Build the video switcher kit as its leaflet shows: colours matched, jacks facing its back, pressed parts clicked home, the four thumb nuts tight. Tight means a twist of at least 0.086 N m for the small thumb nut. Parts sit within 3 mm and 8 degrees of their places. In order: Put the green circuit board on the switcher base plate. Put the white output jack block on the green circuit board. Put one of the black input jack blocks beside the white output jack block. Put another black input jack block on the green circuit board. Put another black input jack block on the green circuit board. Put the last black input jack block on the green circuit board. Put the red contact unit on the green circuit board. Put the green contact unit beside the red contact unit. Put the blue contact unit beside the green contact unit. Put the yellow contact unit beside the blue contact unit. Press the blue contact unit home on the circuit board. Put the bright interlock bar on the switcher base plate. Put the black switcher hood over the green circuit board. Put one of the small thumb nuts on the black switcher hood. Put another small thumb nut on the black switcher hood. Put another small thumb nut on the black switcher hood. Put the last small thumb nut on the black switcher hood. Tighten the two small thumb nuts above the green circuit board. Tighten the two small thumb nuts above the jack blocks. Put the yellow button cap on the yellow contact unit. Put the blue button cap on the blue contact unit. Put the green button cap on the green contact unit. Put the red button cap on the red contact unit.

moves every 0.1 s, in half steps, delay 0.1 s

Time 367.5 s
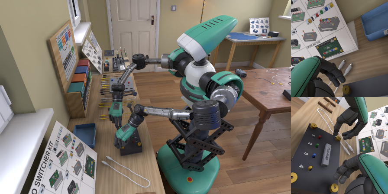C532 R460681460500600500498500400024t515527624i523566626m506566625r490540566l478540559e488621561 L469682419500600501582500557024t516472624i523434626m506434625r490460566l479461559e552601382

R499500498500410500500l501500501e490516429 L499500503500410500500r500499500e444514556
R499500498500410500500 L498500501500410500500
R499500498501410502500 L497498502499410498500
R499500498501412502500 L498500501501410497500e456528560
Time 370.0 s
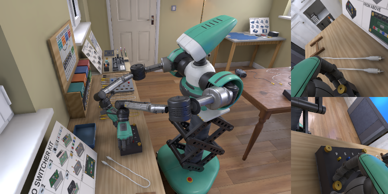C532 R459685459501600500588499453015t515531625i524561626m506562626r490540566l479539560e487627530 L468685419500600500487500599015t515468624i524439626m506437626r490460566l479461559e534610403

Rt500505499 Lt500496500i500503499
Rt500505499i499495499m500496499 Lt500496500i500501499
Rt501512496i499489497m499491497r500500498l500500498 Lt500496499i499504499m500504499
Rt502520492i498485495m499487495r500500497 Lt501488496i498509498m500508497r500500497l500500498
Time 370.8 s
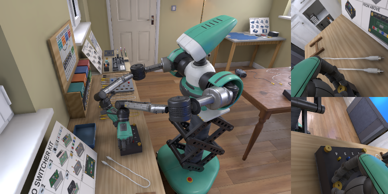C532 R459685460501600500584500446007t515536624i525557625m506561625r490540562l479539556e487627533 L468685419500600500495500600008t515464624i524443626m506439625r490460562l479460556e535610401

R498498501500562500500r500500497l500500498 L501498502500562500500l500500498
R498498501500564500500t503520492l500500498 L501498502500564500500t500485495m500507497r500500497l500500498
R500498500498566501500t505520492r500501497l500500498 L503500501500564500500
R500496500498566501500 L503500501498564501500t498484494i498510497m500508496r500499497l500499498e534478462
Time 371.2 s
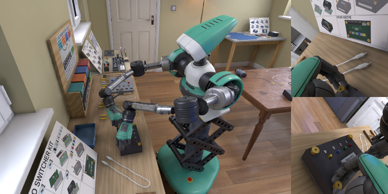C532 R459686460500600501552501415006t511537623i525556625m507561625r490540559l479540553e487627548 L468685419500600500540500592006t519463624i524444625m505440625r490460559l479460554e541606393

R498496501497564499500t508519492m499487494l500501498 L503500501498564501500t497482493m500509496l500499498
R497496499497564499500e505478550 L502500499500562500500t496481492i497511496m501510496l500499498
R497496499498566501500t512519493i497492497m498485493r499501499 L503500498502562499500t494481492i497512495m501510495r499499499
R497496499500566500500 L502500499500564500500t492482493l500499499
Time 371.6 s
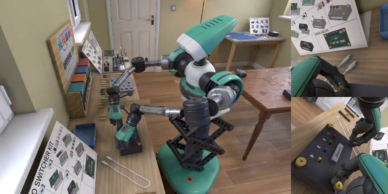C532 R459686460501600500509500400005t507538623i524553624m507562626r490541557l479541552e488623559 L468685419500600500576500565004t523461623i525443626m505441625r490459557l478459552e548603385

R496496501500566500500t515520493i498494498r500501499l500501499 L503500501500564500500t489483493m500509496r499499499e542494466
R496496501498560501500t516521492i498495498r500501499 L503498501501558502500
R496496501498538501500t509520492i499498499m500483492 L502498499501536502500t487484492r500499499
Rt501516493i499498499m500481491r500501499 L502500499500514500500t486485492
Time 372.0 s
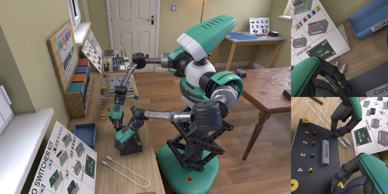C532 R460685459501600499471500404000t522544622i523552624m506562626r490542556l478542551e488619562 L469685419500600500595500531001t524459623i526443626m504441625r490458556l478458551e555602380

Rt495513494i499494497m500486494 Lt494483493m501510495
hold
R496498508501506502500 L501500497500502500500
R496500508501520502500 L501500497500516500500
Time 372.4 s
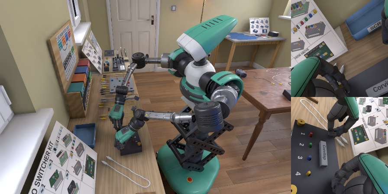C532 R460685459500600499469499405000t522548620i524555625m507562626r490543556l478542551e488619562 L469685419500600499596500529000t525456622i526444626m504441625r490457556l478458551e555602379

R496500508502530499500i498490496 L501500497500528500500
R496500508502522499500 L501500497502520499500
hold
L500500500500500500500
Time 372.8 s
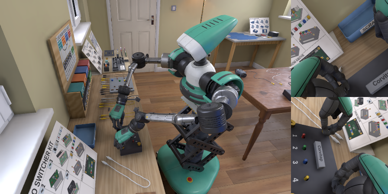C532 R460685459501600499456500410000t522548620i524556625m507562626r490543556l478542551e488619562 L469685419500600500599500516000t527453621i526443626m504442625r490457556l478458551e558602378

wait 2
Rt495508497 Lt495491496
Rt494501500i498495498m499491496r500499502l500499501 Lt494498499i496508497m501505497r500501502l501501502
Rt493488503i500504499m500499498r500498506l501499503 Lt492512503i499498499m501497499r500501503
Rt493480504i500509500m500504499r500497507l501498508 Lt491520504i499491500m501491500r500501506l501502507
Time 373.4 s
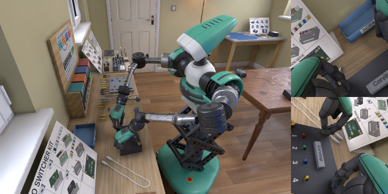C532 R460685459501600499456500410000t522547620i524557625m506563626r490541558l478541552e488619562 L469685419500600500599500517000t527454620i525441626m504442625r490458557l478459552e558602378

Rt492479504i500509500m500504499r500499508l500498505 Lt490521504i499491499m501490500r500501505l501502506
Rt492481503m500503499 Lt488520503m501493500
Rt497493501r500500502l500500502 Lt493507501i499498500m501498501r500500502l500501502
Rt500499500r500500501 Lt497500500r500500502l500500502
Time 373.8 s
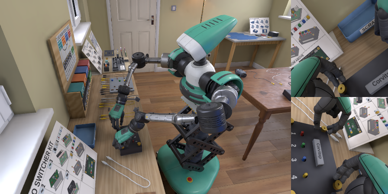C532 R459685460501600500455500410027t514524625i524566625m506567625r490540565l478539557e488619563 L469686419500600500599500517029t515476625i524433625m506432625r490459563l479461558e558602378

R502496499t501503500m500500501 L500496500t500497500r500500502
R500488500l500500501 L500488500m500501500r500500502
R500480500m500499500 L500480500e503486501
R500476500 L501476502r500500501e504484499
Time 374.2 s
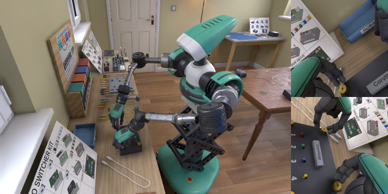C532 R459684460501600500456500410025t515527625i524566625m506567626r490540566l478539559e488618563 L469684419500600500599500517025t514473624i524433626m506433626r490459565l479461560e558602378

R500480500e498486501 L501480502e506488501
R500488500 L502488499
hold
hold
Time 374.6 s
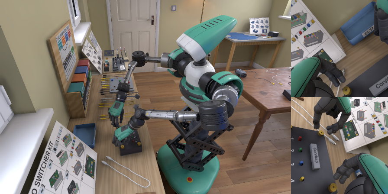C532 R459681460501600500456500410024t515527625i524566625m506566625r490540566l478539559e488616563 L469681419500600500599500517025t514473625i524433626m506433626r490459566l479461560e559599378

R500498500
hold
Rt500501500
R500490510t500503499m500499500 L507486495
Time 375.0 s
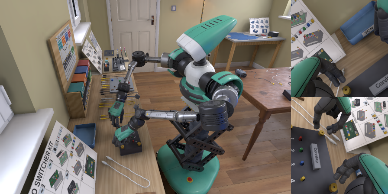C532 R459681460501600500456500410024t515527625i524566625m506566625r490540566l478539559e488616563 L469681419500600500599500517025t514473625i524433626m506433626r490459566l479461560e559599378

R499478523500504500500t501507498i500497499m500497499r500500498l501500499 L515470487500498500500
R498476550500508500500t500502500i500499500m500499500r499500500l501500500 L536460468500490500500
R500488580500512500500t500504500i500498500m500498500r500500499l501500499 L560462446500484500500
R498498603500516500500t501507498i499497499m500497499r500500497l500500497 L576466430500480500500
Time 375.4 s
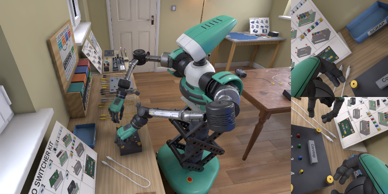C532 R458677470500600500451500413018t515532624i524565625m506565625r490540565l479539559e492615572 L476674412499600500597500523025t515473625i524433626m506433626r490459566l479461560e568598373

R499500610500518500500t500497500i500500501m500501500r500500501l500500501 L580468425500480500500
R497500612502518499500i500501501m500502501e557492587 L581468424499478498500
R497502612502518499500t499493502r500500502l500500502 L581468424501478497500
R497500612502518499500r500500501 L580468423501478497500
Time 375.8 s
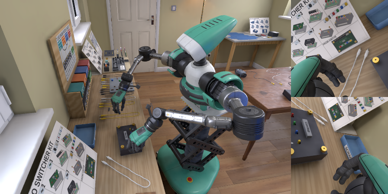C532 R458677493500600500440500420020t515530624i524565626m506565625r490540566l479539559e504614591 L493667396499600500593501538025t515473625i524433626m506433626r490459566l479461560e591601366

R498500613502518499500 L582468422499478498500
R495500613500518500500 L583468423499478498500
R495502613500516500500 L583468423499480498500
R495500613502516499500 L581468424499480498500
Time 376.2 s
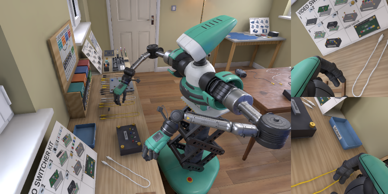C532 R457677517500600499430499429021t515528625i524565626m506565626r490540566l479539559e521615605 L510660380499600500586501552025t515473625i524433626m506433626r490459566l479461560e613611367

R495500613502518499500 L580468423499478498500
R497500612502518499500 L580470423501478497500
R497500612502518499500 L578470427501480497500
R495500613502518499500e571504522 L566474437499482498500e548540527
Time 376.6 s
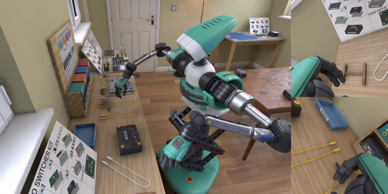C532 R457677541500600500421500438021t515528625i524565626m506565626r490540566l479539559e537614612 L527654365500600500577500564025t515473625i524433626m506433626r490459566l479461560e630622373

R495500613500518500500e566508515 L551480450500486500500e528536522
R494500611500518500500 L530488470500492500500e516520513
R495500613502518499500 L514494488499496498500
R495502613502518499500 L503500498
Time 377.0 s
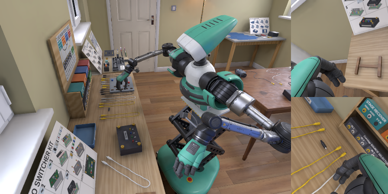C532 R456677565501600500414500449021t515528625i524565626m506565626r490540566l479539559e550616615 L534651358500600500572500569025t515473625i524433626m506433626r490459566l479461560e634626376

R495500613500518500500
R497502612500518500500
R497500612502518499500
R495500613503518501500e517508500
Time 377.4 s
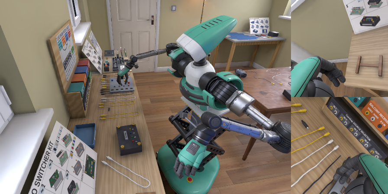C532 R455677589501600499408500461021t515528625i524565626m506565626r490540566l479539559e558615615 L534651358500600500572500569025t515473625i524433626m506433626r490459566l479461560e634626376

R495500613501518502500e514510500 L500500500
R497500612500518500500e507508500
R498500613502518499500
R494500611502518499500
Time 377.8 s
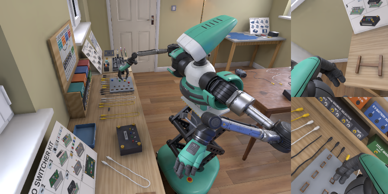C532 R454677613501600499404500473021t515528625i524565626m506565626r490540566l479539559e559617615 L534651358500600500572500569025t515473625i524433626m506433626r490459566l479461560e634626376

R496504610502518499500
R497518590501514502500
R500542563501510502500
R499552534
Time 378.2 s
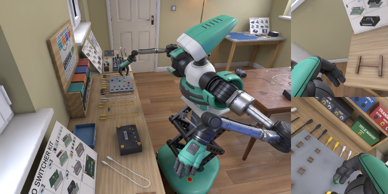C532 R454682631500600499401500484021t515528625i524565626m506565626r490540566l479539559e556618615 L534651358500600500572500569025t515473625i524433626m506433626r490459566l479461560e634626376

R499550513
R498536501
hold
R502502499
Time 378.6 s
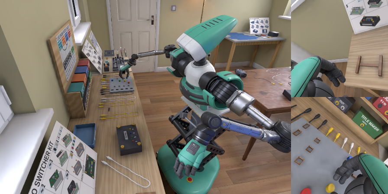C532 R453690633500600500401500484021t515528625i524565626m506565626r490540566l479539559e553619615 L534651358500600500572500569025t515473625i524433626m506433626r490459566l479461560e634626376

hold
hold
R500508500
R501520497
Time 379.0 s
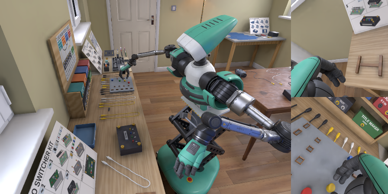C532 R454690633500600500401500484021t515528625i524565626m506565626r490540566l479539559e554619615 L534651358500600500572500569025t515473625i524433626m506433626r490459566l479461560e634626376

R499526496e497508499
R499524498e497508499
R498514501e497506499
R501506502
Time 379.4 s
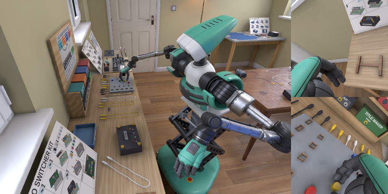C532 R454695633500600500401500484021t515528625i524565626m506565626r490540566l479539559e552620615 L534651358500600500572500569025t515473625i524433626m506433626r490459566l479461560e634626376

hold
hold
R500500500t500502500i500499500m500499500
Rt500506500i500494500m500494500
hold
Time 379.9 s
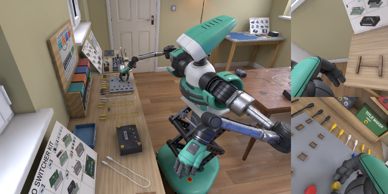C532 R454695633500600500401500484018t515530625i524563626m506564626r490540566l479539559e552621615 L534651358500600500572500569025t515473625i524433626m506433626r490459566l479461560e634626376

Rt500506500i500494500m500494500
Rt500501500i500493500m500494500
Rt501507498i500496499m500497499r500500499
Rt502515495i499494497m499495497r500500497l500500498
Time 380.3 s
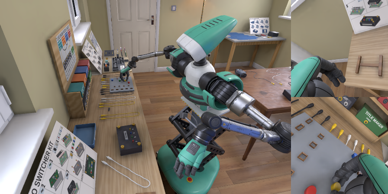C532 R454695633500600500401500484011t515532625i524557626m507559626r490540566l479539559e552621615 L534651358500600500572500569025t515473625i524433626m506433626r490459566l479461560e634626376

Rt503523491i498493496m499492495l501500497
Rt502522492i498492496r500500497
R500492500i498490496m500490495r500500497l501501498
R500478500i498488496r500500497l501500498
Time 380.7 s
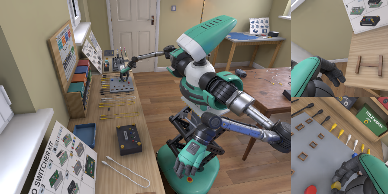C532 R454695633500600500401500484009t515535624i524559625m506559625r490540563l479539557e552621615 L534651358500600500572500569025t515473625i524433626m506433626r490459566l479461560e634626376

R500468500i498489496r500500497l500500498
R500462500
R500470500r500501497l500500498
R500486500
